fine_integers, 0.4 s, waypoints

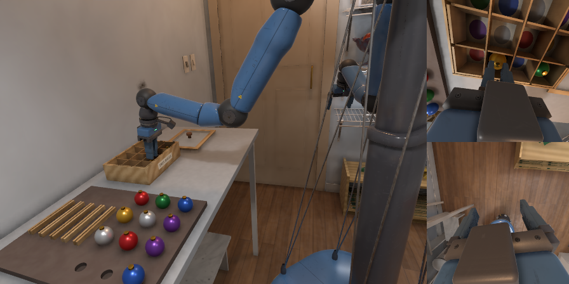R 412 -432 81, 29 -19 -94, -54 -84 0, 94. L 458 574 77, 8 8 -99, 68 -73 -1, 18. Base. Camera -489 751 477, 84 -40 -37, -46 -88 -9
41245,-43160,8055,28784,-8459,5078,9400,45824,57367,7731,-28747,-11338,-1624,1796,0,0,0

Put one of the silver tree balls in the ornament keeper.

41238,-43166,8053,28785,-8460,5077,9400,41290,60423,11419,-28192,-12830,-1360,2596,6,-8,-1
